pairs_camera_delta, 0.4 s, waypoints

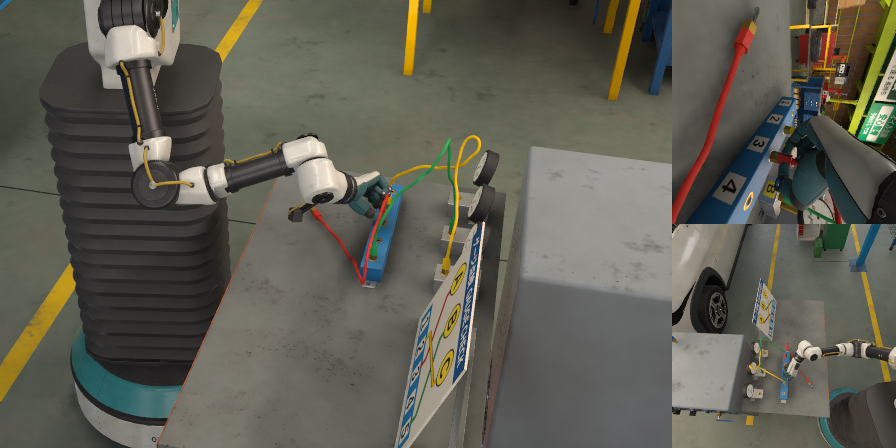R 107 -14 1954, 73 60 34, 9 -57 82, 2, tips 15 34 106, 18 58 108, 6 45 63, -10 43 56, -22 42 51. Base. Camera 1214, 3 -80 -60

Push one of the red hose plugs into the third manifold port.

position x=+1 y=-2 z=-2 grip=-2 thumb thumb_x=+3 thumb_y=+0 thumb_z=-1 index index_x=+0 index_y=+2 index_z=-1 middle middle_x=+0 middle_y=-2 middle_z=+7 ring ring_x=+0 ring_y=-2 ring_z=+6 little little_x=+1 little_y=-3 little_z=+6 | base forward=+0 left=+0 turn_left=+0.0
